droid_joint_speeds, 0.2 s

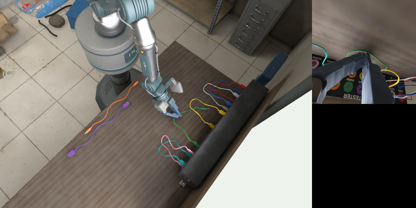R joints 28 48 122 -29 -33 7, 581 -223 19, 67 -6 -74, 9 100 0, 0. Torso joints 258. Base. Camera 658 -609 1067, -18 34 -92, 87 50 1

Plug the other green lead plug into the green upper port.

[0.13, -0.08, 0.40, 0.07, -0.29, -0.24, 1.00, 0.000, 0.000, 0.000, 0.00]
